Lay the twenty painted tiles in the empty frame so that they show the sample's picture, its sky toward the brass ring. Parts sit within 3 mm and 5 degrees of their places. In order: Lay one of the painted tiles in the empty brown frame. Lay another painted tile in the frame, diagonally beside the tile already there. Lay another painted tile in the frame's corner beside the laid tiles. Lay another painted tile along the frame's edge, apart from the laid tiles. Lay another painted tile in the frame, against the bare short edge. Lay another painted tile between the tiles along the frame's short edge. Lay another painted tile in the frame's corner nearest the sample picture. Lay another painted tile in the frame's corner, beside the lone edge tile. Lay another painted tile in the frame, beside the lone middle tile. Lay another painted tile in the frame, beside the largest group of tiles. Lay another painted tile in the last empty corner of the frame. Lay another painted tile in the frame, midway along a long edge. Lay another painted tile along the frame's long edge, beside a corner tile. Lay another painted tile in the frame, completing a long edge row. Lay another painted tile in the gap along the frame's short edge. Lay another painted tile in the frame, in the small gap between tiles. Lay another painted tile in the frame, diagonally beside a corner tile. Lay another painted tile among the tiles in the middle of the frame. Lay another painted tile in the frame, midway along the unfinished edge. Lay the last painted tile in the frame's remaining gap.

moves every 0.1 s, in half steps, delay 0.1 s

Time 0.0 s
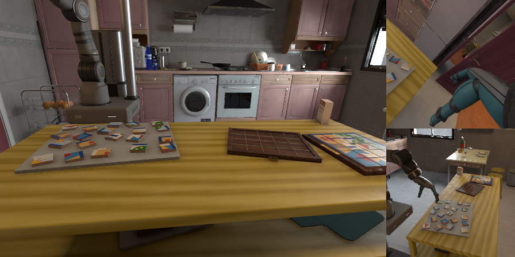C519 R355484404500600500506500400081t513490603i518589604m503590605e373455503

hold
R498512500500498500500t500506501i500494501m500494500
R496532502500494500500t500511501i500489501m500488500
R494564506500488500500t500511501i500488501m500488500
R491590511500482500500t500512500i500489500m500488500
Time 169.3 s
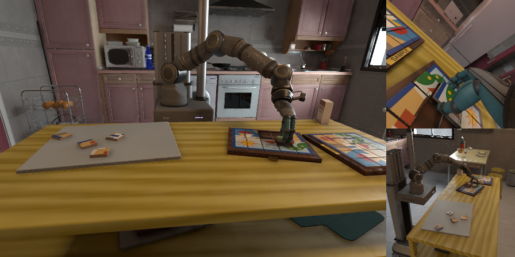C519 R573558401497599486482485403041t512512605i517565606m503565605e526487487

R500512500t501506499i501497499
R498508500
hold
hold
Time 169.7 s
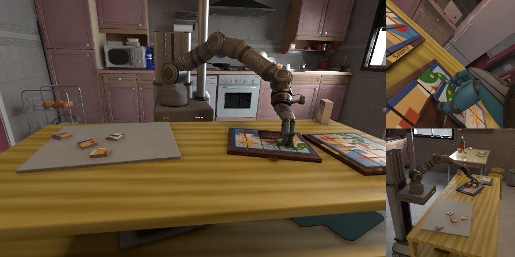C519 R573560401498599485481485403041t512512604i518565605m503566605e527488487

hold
R500500498500502502500t501504500i500498500
R500500498500502504500t500501500i500499500m500499500
Rt500499500i500501500m500501500
R498498500498500502500t500499500i500501500m500502500
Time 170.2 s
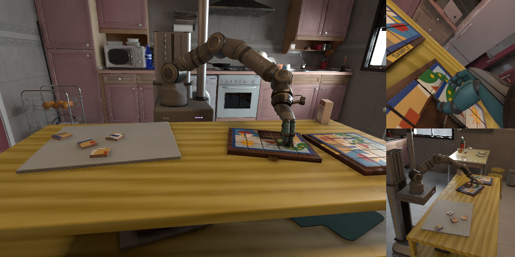C519 R574560401496599485481485403042t513511604i518565605m503566605e527489486

Rt500498500i500502500m500503500
R498492500t500498500i500503500m500503500
R498480498t500497500i500504500m500504500
R496468498
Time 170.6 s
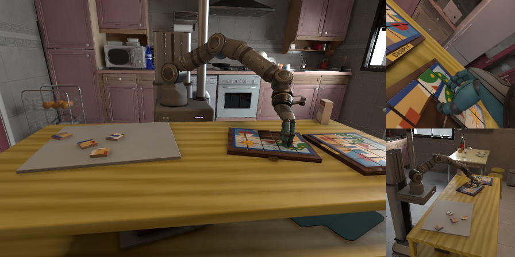C519 R573560401495599485481484403046t512509604i519568605m503569605e527488487

R478464496502498500500i499502500
R453468494
R417470488504494500500
R390472484504492500500
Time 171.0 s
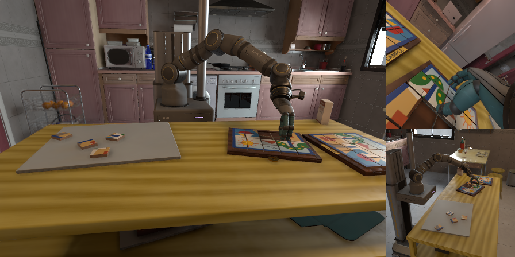C519 R569554400495599485482485403050t512508604i518570605m503571605e523481488

R368478482504488500500
R358490481504488498500
R354498481504488498500
R352500481506488500500
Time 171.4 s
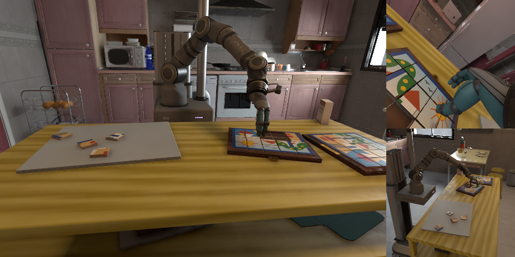C519 R542551396498599487490487401051t512508604i518570605m503571605e511470489

R352498479506488500500
R352498479506488500500
R354500479504490500500
R354500481504490500500
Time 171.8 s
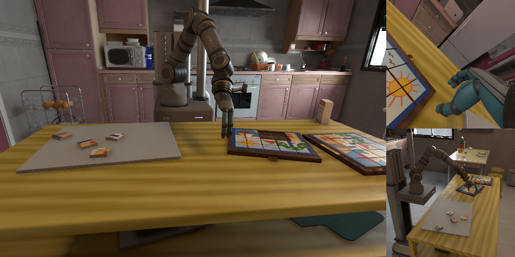C519 R518551393499600490497490401051t512508604i518570605m503571605e497464486

R356500481506490500500
R358498479506488500500
R356498479506488500500
R352498479504488500500
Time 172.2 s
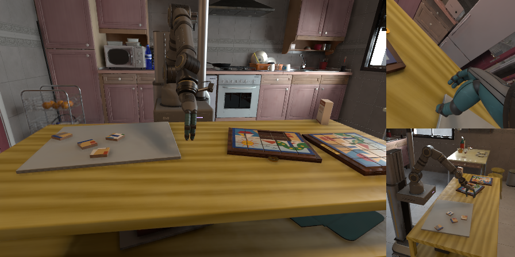C519 R490551389499600494505494400051t512508604i518570605m503571605e477462482

R350498479504488500500
R350498479504488500500
R352498479504488500500
R354502479504488500500
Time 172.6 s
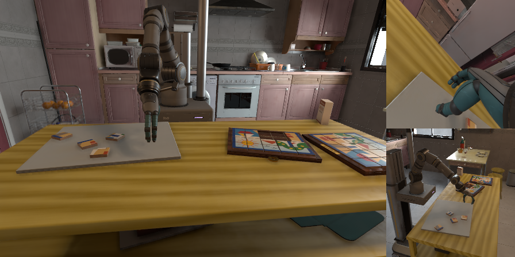C519 R463551385500600497512497401051t512508604i518570605m503571605e455467481

R364510482504488500500
R381520485504490500500
R411524489502492500500
R439522491
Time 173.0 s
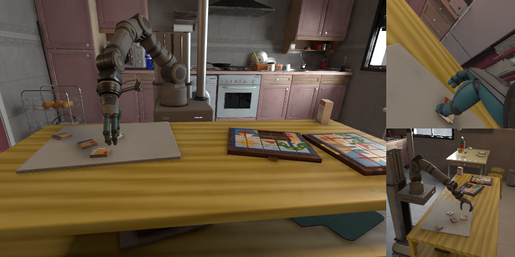C519 R441553382500600499519499402051t512508604i518570605m503571605e440477479

R467518494
R486514497
R498510500
hold
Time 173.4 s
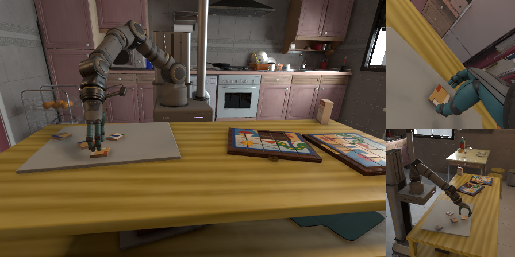C519 R437556381500600499520499402051t512508604i518570605m503571605e438481479

hold
R500500500
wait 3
R502500500
hold
R502500500
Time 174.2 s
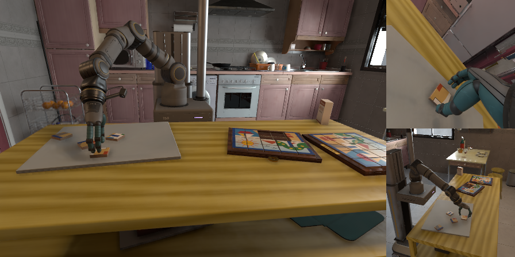C519 R437557381500600499519499402051t512508604i518570605m503571605e438481479

hold
hold
R500514500
R500526498
R500528498
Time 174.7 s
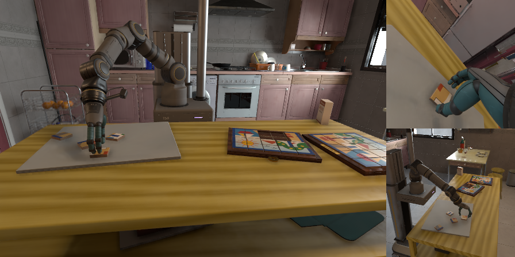C519 R437559381500600499519499402051t512508604i518570605m503571605e438481478

R500520498500498500500
R500510500
hold
hold
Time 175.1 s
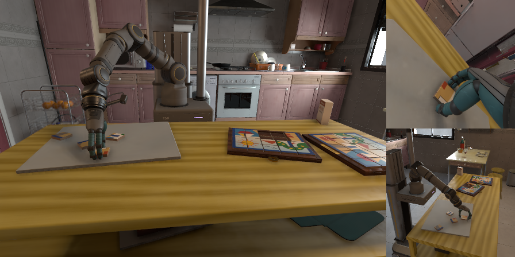C519 R437561381500600499520499402051t512508604i518570605m503571605e437483477

hold
R500502500t500506500i500495500m500494500
R500504500m500490500
Ri500495500m500495500
Rt500505500i500495500m500495500
Rt501500500i500495500m501500500
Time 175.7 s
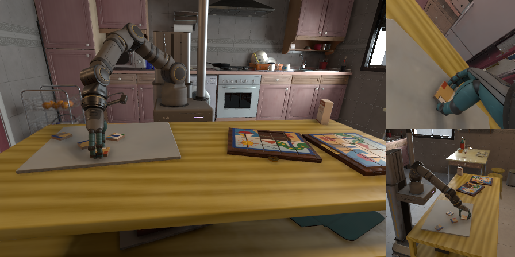C519 R437561381500600499520499402042t512510604i518565605m503565605e437483477

R500502500t500502500i500499500m500499500
R500488500t500505500i500499500m500498500
R504472500
R520460502500496500500t500506500i500497500
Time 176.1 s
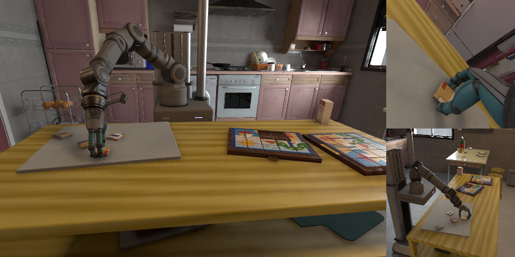C519 R437560381500600499520499402041t513511605i518565605m503564606e437482478

R543460509500490498500m500497499
R576462518498480498500
R604462524498474498500
R629472528496468498500
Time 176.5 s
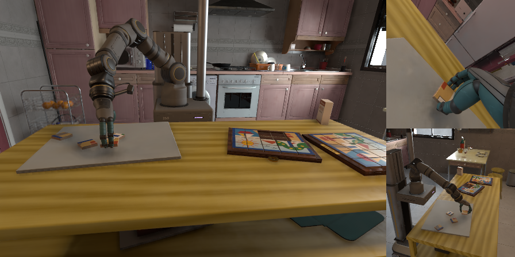C519 R449552384501600498530498405041t513511605i518564606m503564605e440476481

R641486531498466498500
R647496533498464498500
R647498533498464498500
R647500533496462496500
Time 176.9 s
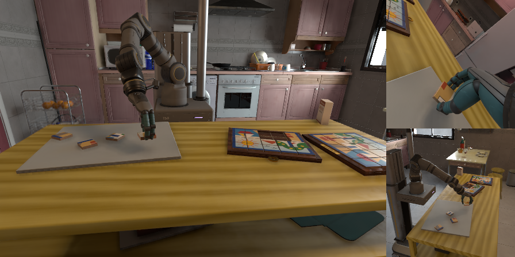C519 R479551391502600496553496415041t513511605i518564606m503564605e445472482

R647500531496462496500
R647500531498464496500
R647500533498464496500
R647500533498464496500
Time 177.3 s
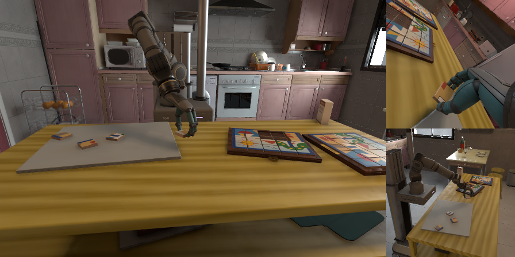C519 R502551396505600495569493428041t513511605i518564606m503564605e450472479

R647500533498462496500
R647498531498464496500
R647498533498464496500
R645498533498464496500
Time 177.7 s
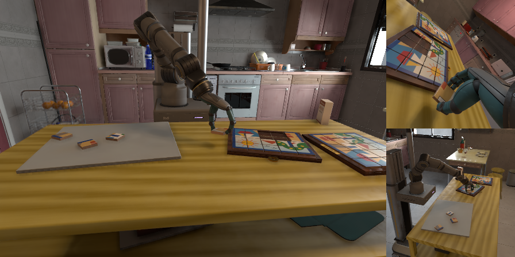C519 R530551402508600495584491446041t513511605i518564606m503564605e458474472

R645500533498464496500
R645500531498464496500
R645502531498464494500
R633512530500466494500
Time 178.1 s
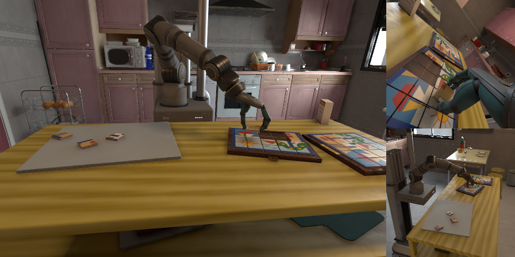C519 R557551408511599496594488467041t513511605i518564606m503564605e470480463

R612522525500472496500
R582526518500480498500
R555522512498486498500
R529516506
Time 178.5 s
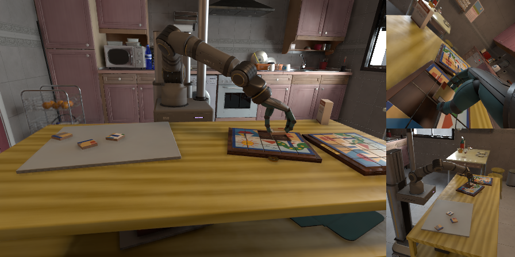C519 R575556412513599498597487482041t513511605i518564606m503564605e481488458

R510514503
hold
R498504500
hold
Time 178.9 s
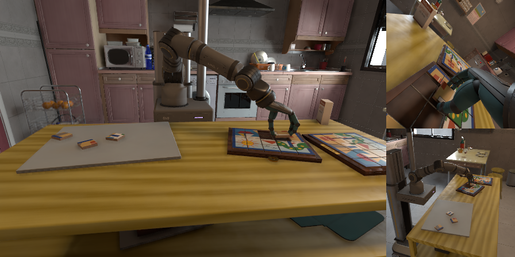C519 R576557413513599497597486482041t513511605i518564606m503564605e482489457

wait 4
R496498500
hold
hold
hold
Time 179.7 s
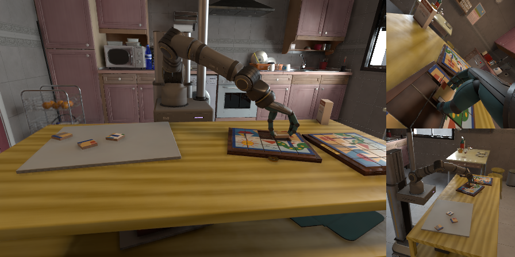C519 R575557413514599497597486482041t513511605i518564606m503564605e481489457

R498502498502498498500
R498508498
R498512498502498498500
R500510498
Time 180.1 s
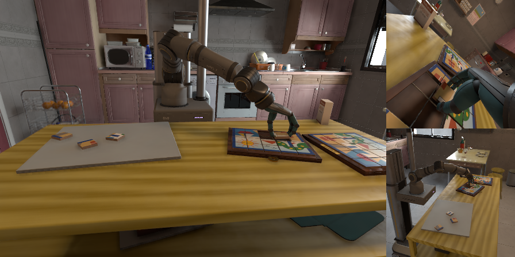C519 R575559412515599498597485483041t513511605i518564606m503564605e481491456

R500506498
hold
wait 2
R498500500502500498500t500503500i500498500m500499500
R498502500t500499500i500499500m500499500
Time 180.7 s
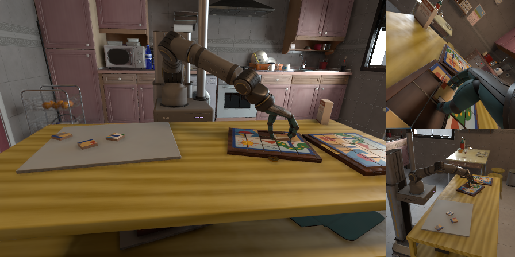C519 R575560412515599499597485483041t513511605i518564606m503564605e481492456

R498502500500498498500i500501500m500501500
Rt500498500i500502500m500502500
R498498500t500498500i500503500m500503500
R498492500t500497500i500504500m500503500
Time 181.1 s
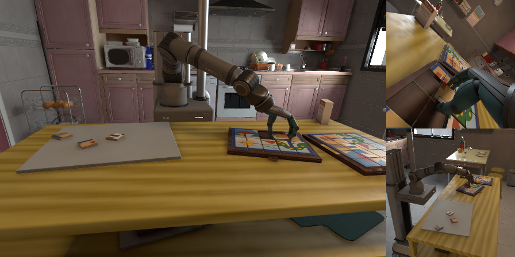C519 R575560412516599499597484484044t512509605i518565606m503565606e480492455

R498480500t500498500i500506500m500505500
R494468500t500499500i500504500
R478464500t500501500e477484508
R454468500502502500500e459480509
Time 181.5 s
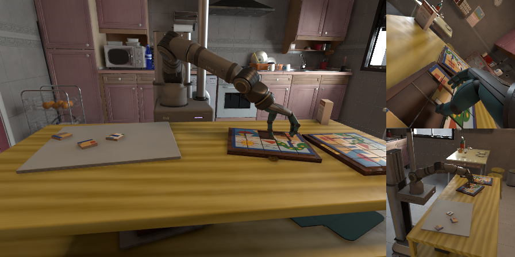C519 R575556412516599499597484484051t512507605i518571606m503570606e479490456

R420470500502502502500e433474517
R390472498500502504500e416468527
R367480498500502504500
R357490499500504504500
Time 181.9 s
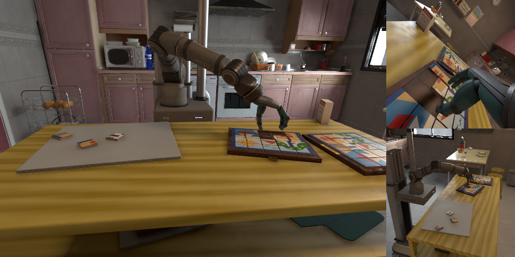C519 R560551412514599499597486482051t512508605i518571606m503571605e465485460

R354498499502504504500
R352500499502502506500
R352500499502502506500
R352500499500502506500
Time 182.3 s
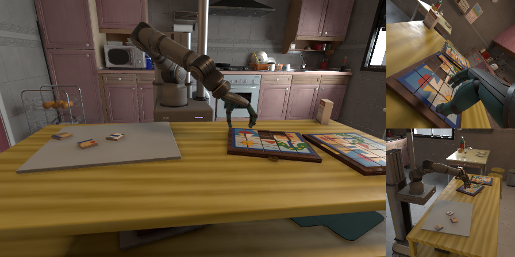C519 R533551412512599499597488480051t512508605i518571606m503571605e448483469

R352500499500504504500
R352500499502502504500
R352500499502504506500
R354500499
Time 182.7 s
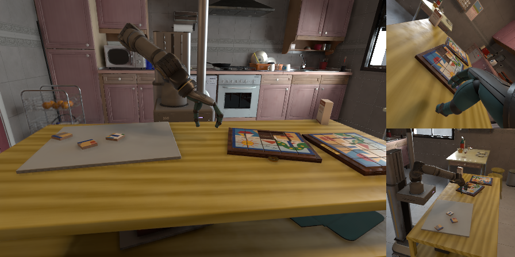C519 R503551411509600499597491478050t512508605i518571606m503571605e435483479

R354500499500504506500e452516548
R353500497
R353500497502502506500
R353500497502502506500
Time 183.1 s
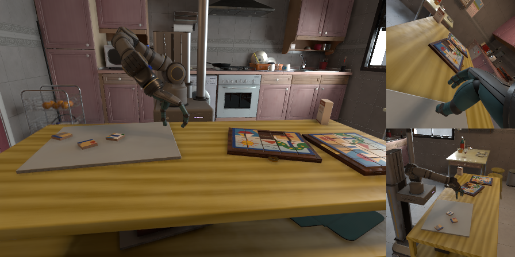C519 R476551411506600499597494476050t512508605i518571606m503571605e426487488

R354500499502504506500
R356504499500504506500
R370512500
R388522499500502504500
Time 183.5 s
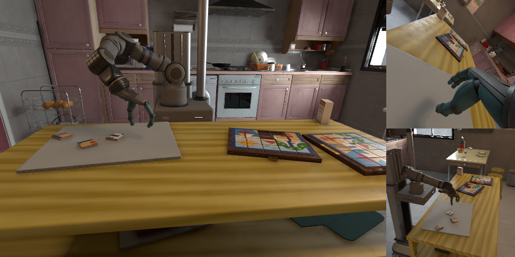C519 R449551411503600499597497474050t512508605i518571606m503571605e422490491

R418522498502502504500
R444520498
R470518498
R488516499
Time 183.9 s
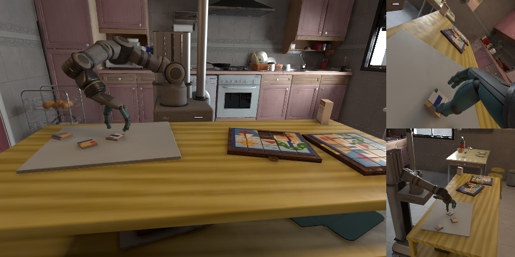C519 R437555411502600500596498473050t512508605i518571606m503571605e421494490

hold
R502504500
hold
hold
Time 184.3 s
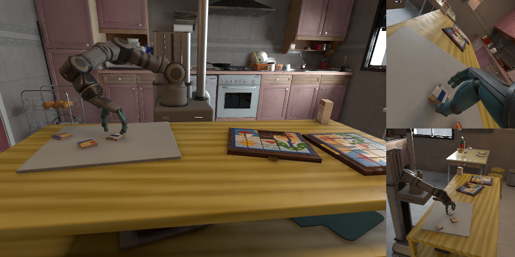C519 R437557411501600500596499473050t512508605i518571606m503571605e421495490

hold
hold
hold
R502500500
hold
R502500498
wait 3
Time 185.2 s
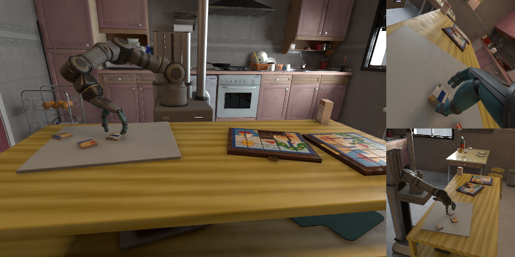C519 R437557410501600500596499473050t512508605i518571606m503571605e421495490

R500512502
R502526502498500500500
R502528502
R500520500
hold
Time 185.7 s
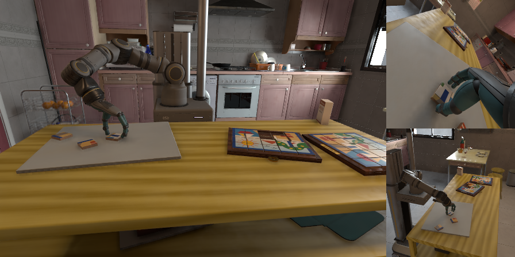C519 R437561411501600500596498473050t512508605i518571606m503571605e420496490

R500504500
hold
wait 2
R500502498t501505500i500496500m500495500
R500504498t501510500i500490500
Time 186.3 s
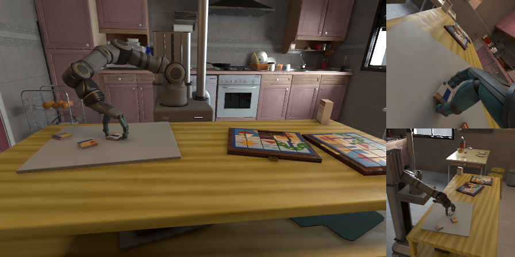C519 R437561411501600499596499473050t512508605i518570606m503570606e420496490

Rm500495500
Rt500506500i500495500m500494500
Rt500499500m500497500
R502502500t500503499i500495499m500499499
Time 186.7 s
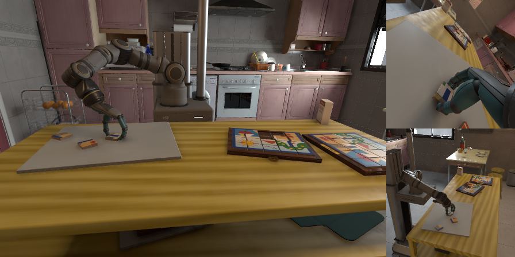C519 R437561411501600499596499473041t513510605i518564606m503564606e420496490

R500488500t500504499
R504474500500502500500t500506499i500495499e500494506
R520460498500508500500t501507500m500498500
R544460497500514498500t501506500
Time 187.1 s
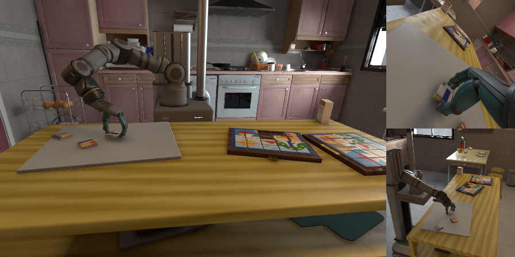C519 R438558411501600499596499472041t512510604i518563606m503564605e420495491

R578458492500526496500
R605462482500538496500
R623472462498546496500
R630488440498550496500
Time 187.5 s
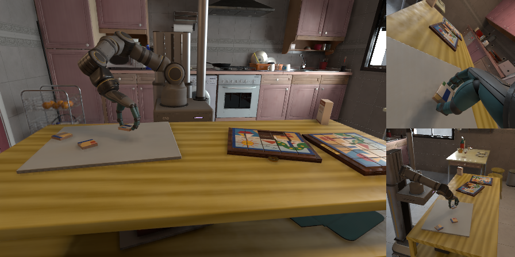C519 R455551408502600499588497452041t513510605i518562605m503564605e424486493

R629498424498550496500
R628500418498546496500
R633500424496542496500
R637498433496540498500
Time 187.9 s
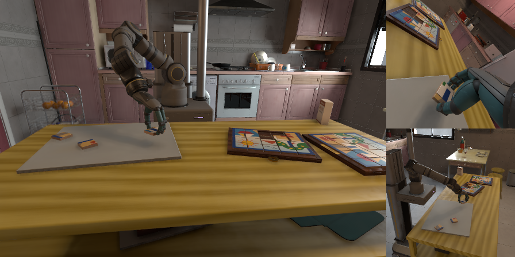C519 R478551394504600497570495429041t513510605i518562605m503564605e437478483

R644500449496540498500
R647500461496538498500
R651500478496536498500
R652496492496536498500
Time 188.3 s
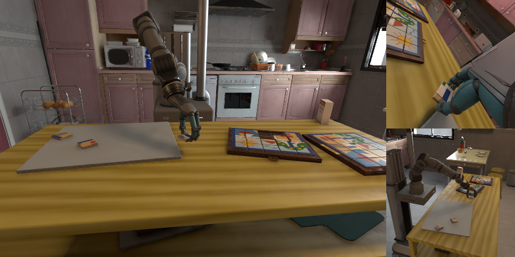C519 R505552387504600495551494414041t513510605i518562605m503564605e461470474

R649494513496536500500e661470512
R644494527494536500500e653480528
R640494545494536500500e642488543
R635496562494540498500e633496558
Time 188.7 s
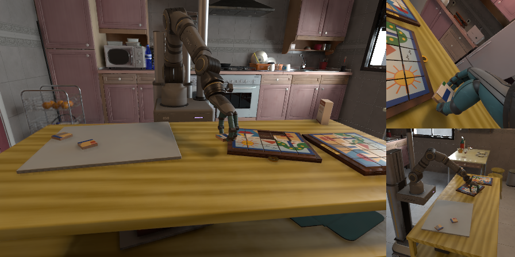C519 R535551392502600492528491404041t513510605i518562605m503564605e488466478

R626494579494544498500e620500569
R620496593494548498500e604506572
R607504590494550498500
R594516579494548498500
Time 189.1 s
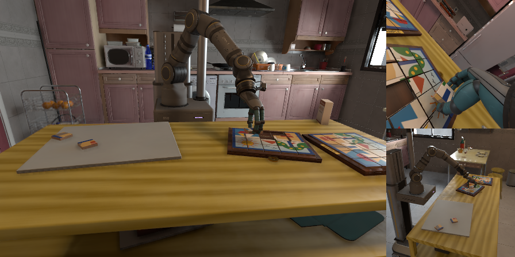C519 R553551406500599488503488401041t513510605i518562605m503564605e508467490

R572524555496538500500
R551526534498528500500
R527522514
R510518505500506500500
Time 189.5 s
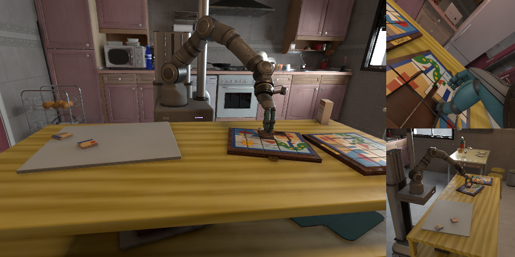C519 R564556414498599486483486403041t513510605i518562605m503564605e517473493

R502510500
hold
hold
hold
hold
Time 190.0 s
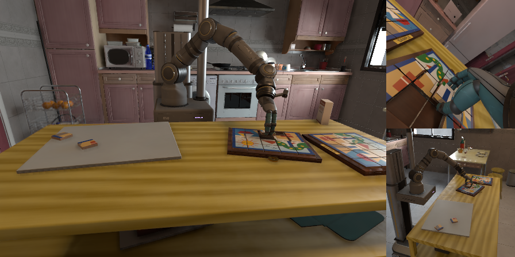C519 R565557414497599486483486403041t513510605i518562605m503564605e518474493

hold
R496498500
hold
hold
R498500498
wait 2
R498504498500502500500
R496510496500504500500
